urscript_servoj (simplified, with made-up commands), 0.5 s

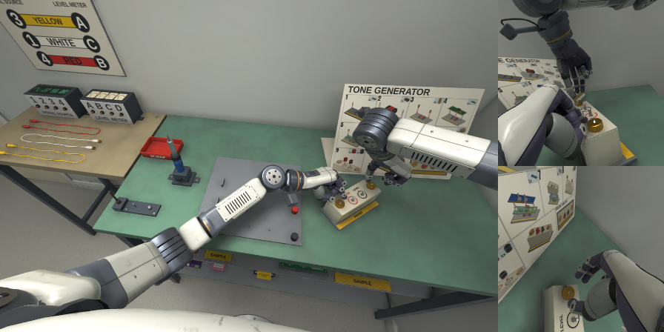R joints 83 45 -95 98 59 -108 137, 547 -306 955, 0 1 -100, 10 -99 -1, 35, tips 16 22 125, 23 72 126, 6 72 125, -10 40 66, -22 39 59. L joints 29 2 -46 79 87 -39 -39, 493 -206 918, -12 -74 -66, -47 63 -62, 0, tips 21 -44 80, 16 -53 126, 7 -44 74, -10 -40 66, -22 -39 60. Torso joints 740. Base. Camera 125 13 1447, 64 10 -76, 15 -99 0
right: servoj([1.4427, 0.7833, -1.6648, 1.7189, 1.0244, -1.8814, 2.3847])
right: rq_move(161)
right: set_thumb([0.016, 0.022, 0.125])
right: set_index([0.023, 0.072, 0.126])
right: set_middle([0.006, 0.072, 0.125])
right: set_ring([-0.010, 0.040, 0.066])
right: set_little([-0.022, 0.039, 0.059])
left: servoj([0.5104, 0.0403, -0.7981, 1.3721, 1.5134, -0.6762, -0.6884])
left: rq_move(255)
left: set_thumb([0.021, -0.044, 0.080])
left: set_index([0.016, -0.053, 0.126])
left: set_middle([0.007, -0.044, 0.074])
left: set_ring([-0.010, -0.040, 0.066])
left: set_little([-0.022, -0.039, 0.060])
set_torso([0.740])
set_base([0.000, 0.000, 0.0000])

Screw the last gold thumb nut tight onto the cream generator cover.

right: servoj([1.4289, 0.7609, -1.6672, 1.6892, 1.0164, -1.8692, 2.3851])
right: set_thumb([0.015, 0.022, 0.125])
right: set_index([0.023, 0.073, 0.126])
right: set_little([-0.021, 0.039, 0.060])
left: servoj([0.5082, 0.0347, -0.8000, 1.3509, 1.5151, -0.6775, -0.7024])
left: set_index([0.016, -0.051, 0.125])
left: set_ring([-0.010, -0.041, 0.067])
set_base([0.000, 0.000, 0.0003])
